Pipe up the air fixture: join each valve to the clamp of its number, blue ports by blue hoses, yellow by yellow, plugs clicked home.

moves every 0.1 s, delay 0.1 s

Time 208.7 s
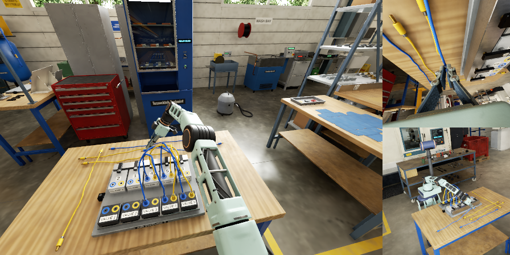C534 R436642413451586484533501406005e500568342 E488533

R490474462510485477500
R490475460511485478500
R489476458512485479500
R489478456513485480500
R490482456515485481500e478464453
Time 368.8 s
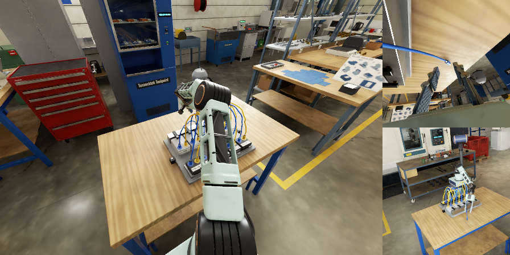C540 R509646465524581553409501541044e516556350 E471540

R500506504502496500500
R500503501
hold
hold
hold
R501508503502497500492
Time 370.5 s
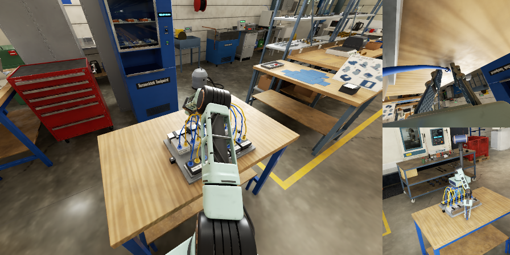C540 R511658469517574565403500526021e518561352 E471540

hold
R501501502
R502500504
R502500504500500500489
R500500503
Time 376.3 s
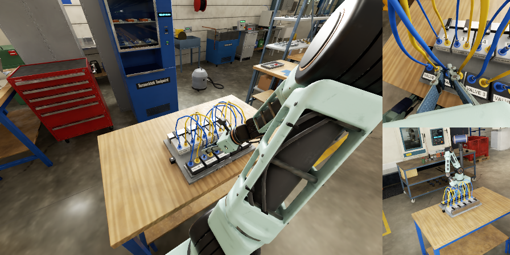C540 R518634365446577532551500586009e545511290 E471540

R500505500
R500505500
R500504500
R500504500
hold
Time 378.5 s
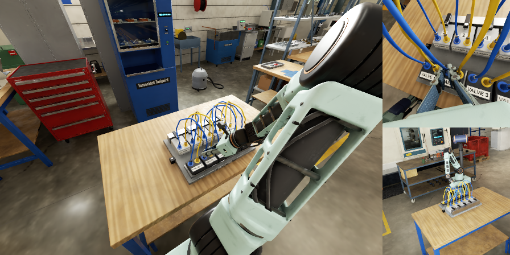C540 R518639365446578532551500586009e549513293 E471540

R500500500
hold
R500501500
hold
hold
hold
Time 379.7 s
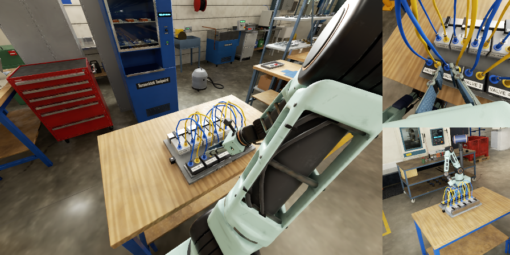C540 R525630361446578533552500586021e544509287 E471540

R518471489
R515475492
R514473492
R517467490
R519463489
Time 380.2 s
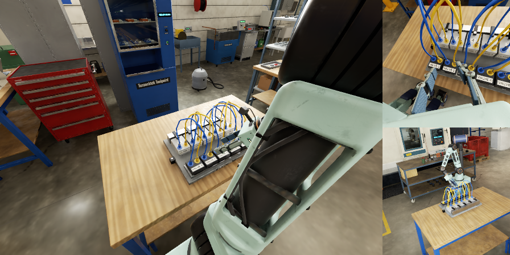C540 R535611355446578533552500586060e529504277 E471540

R514470491
R508482495
R504492498
hold
hold
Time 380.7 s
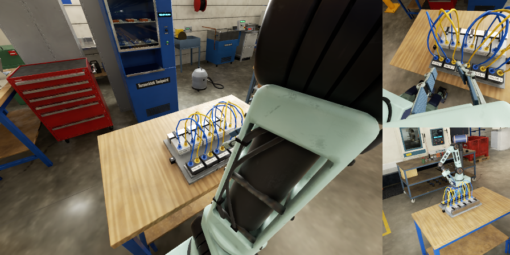C540 R540602352446578533552500586060e525503275 E471540

hold
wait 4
R500499500
hold
hold
hold
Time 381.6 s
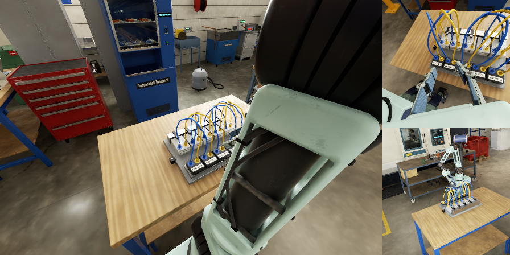C540 R540602352446577533552500586060e525503275 E471540

hold
hold
hold
hold
hold
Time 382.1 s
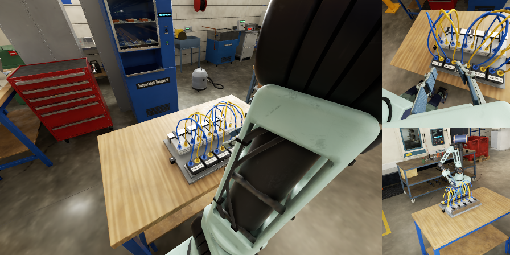C540 R540602352446577533552500586060e525503275 E471540

done
